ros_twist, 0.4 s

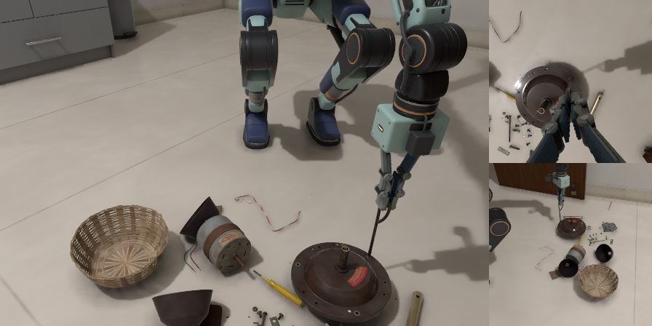R 599 49 210, -5 -1 -100, -5 100 -1, 4. Camera 1139 -259 636, -85 7 -53, 8 100 0

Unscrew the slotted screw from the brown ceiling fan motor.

twist: {linear: {x: -0.005, y: 0.004, z: -0.001}, angular: {x: 0.00, y: 0.01, z: 0.69}}
gripper: {position: 0.000}
